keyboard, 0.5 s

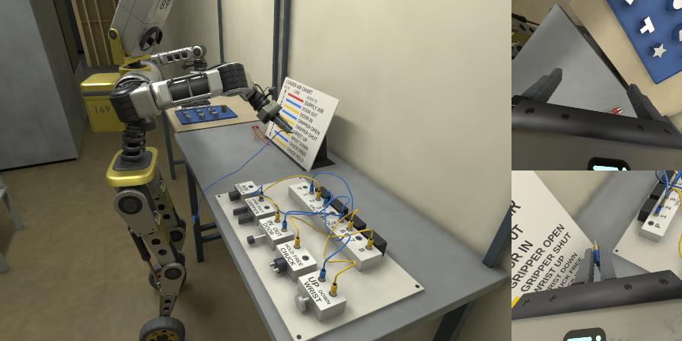R 124 432 1098, 73 59 -34, -42 0 -91, 11. L -269 424 1548, 0 100 0, 49 0 87, 110. Base. Camera 1491, 0 49 87, 100 0 0

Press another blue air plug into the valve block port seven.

R> w1 x11 L> a1 w1 B 1 0 -0.6
